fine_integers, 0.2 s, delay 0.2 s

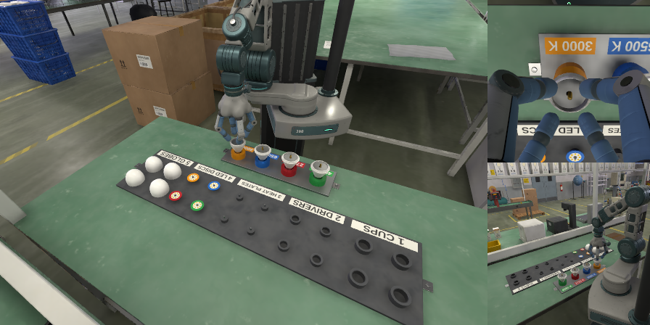R 225 -259 93, 0 0 -100, 97 23 0, 41, tips 0 -31 157, 30 0 157, 0 29 157, -29 0 157. Base. Camera 926 -264 575, -75 3 -66, 7 100 -3
22503,-25923,9347,19531,24588,9,4079,0,-3058,15733,2951,0,15682,0,2920,15699,-2935,0,15670,0,0,0

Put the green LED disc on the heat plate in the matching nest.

27947,-28934,11146,19534,24595,4,4739,0,-3238,15719,3282,0,15798,0,3343,15775,-3351,0,15739,1,0,2
